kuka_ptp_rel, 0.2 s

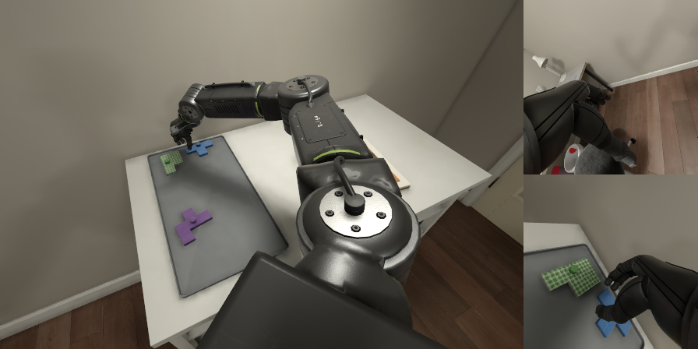R joints 77 65 -92 70 75 -41 24, 602 -488 869, -1 0 -100, 98 -19 -1, 31, tips 12 17 104, 20 61 105, 5 61 105, -8 34 55, -18 33 50. L joints -67 55 96 141 91 -81 16, 283 412 1055, 0 0 -100, -100 0 0, 81, tips 13 10 103, 18 -89 104, 3 -90 105, -11 -90 102, -24 -88 86. Torso joints 695. Base. Head -61 46. Camera 91 -71 1367, 34 -61 -72, -87 -49 0

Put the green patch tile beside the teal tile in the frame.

R: PTP_REL {A1 -1.54, A2 -4.78, A3 1.53, A4 -4.65, A5 4.21, A6 0.97, A7 -7.49}
R: GRIP(31.0)
L: PTP_REL {A1 0.03, A2 -0.07, A3 0.06, A4 0.06, A5 0.05, A6 -0.04, A7 -0.02}
